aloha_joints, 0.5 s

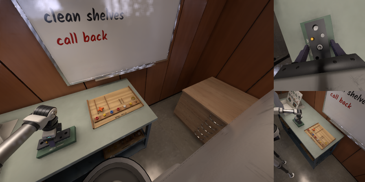R joints -81 93 99 108 108 90 -118, 664 296 57, 0 34 -94, 100 -1 0, 72. Torso joints 685. Base. Camera 243 -40 633, 65 -35 -68, -48 -88 0
[-1.411, 1.615, 1.728, 1.886, 1.886, 1.571, -2.055, 0.65, 0.685, 0.000, 0.000, 0.000]

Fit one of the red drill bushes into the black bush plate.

[-1.411, 1.631, 1.706, 1.888, 1.864, 1.586, -2.049, 0.32, 0.685, 0.000, 0.000, 0.000]
